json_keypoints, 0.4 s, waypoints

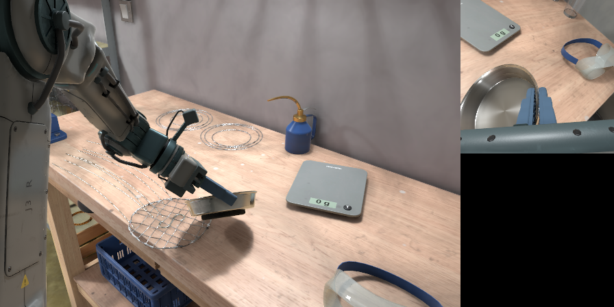R 516 115 120, 50 -62 -60, -55 -77 33, 5. Camera 62 -287 527, 67 58 -46, 65 -76 -1
{"arm": {"points": [455.7, 189.9, 192.4, 522.9, 124.8, 116.2, 509.2, 106.0, 124.2]}}

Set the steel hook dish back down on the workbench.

{"arm": {"points": [458.2, 163.9, 160.0, 531.3, 106.5, 83.5, 517.2, 92.3, 83.2]}}
